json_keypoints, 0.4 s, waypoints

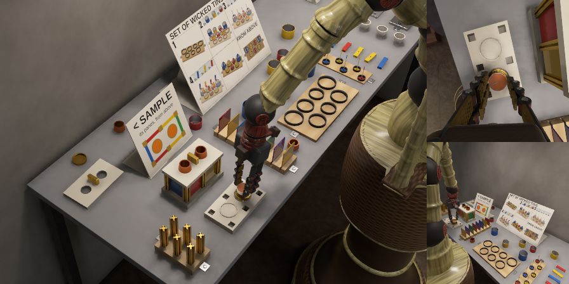R 316 435 72, 1 12 -99, 99 -12 -1, 35. Base. Camera -293 1305 1398, 43 -52 -74, -75 -66 2
{"arm": {"points": [315.3, 420.9, 190.8, 288.9, 438.7, 71.8, 343.8, 431.8, 71.5]}, "base": [0.0, 0.0, 0.000]}

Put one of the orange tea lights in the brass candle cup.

{"arm": {"points": [316.6, 419.3, 190.0, 294.6, 436.5, 71.0, 340.3, 430.8, 70.7]}, "base": [0.2, -0.1, 0.000]}
